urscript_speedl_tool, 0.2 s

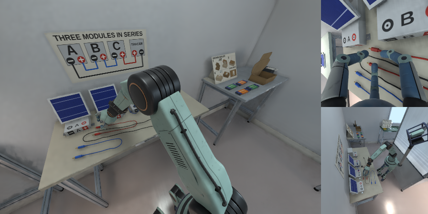R -381 522 478, -68 71 17, 69 70 -15, 33, tips 0 -25 147, 21 12 146, -21 13 147. Base. Camera 1443, 0 63 77, 100 0 0

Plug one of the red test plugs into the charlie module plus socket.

speedl(in_tool([-0.002, 0.002, 0.015, -0.01, -0.03, 0.09]), a=5)
rq_move(195)
set_thumb([0.000, 0.000, 0.000])
set_index([0.000, 0.000, 0.000])
set_middle([0.000, 0.000, 0.000])
set_base([0.000, 0.000, 0.00])
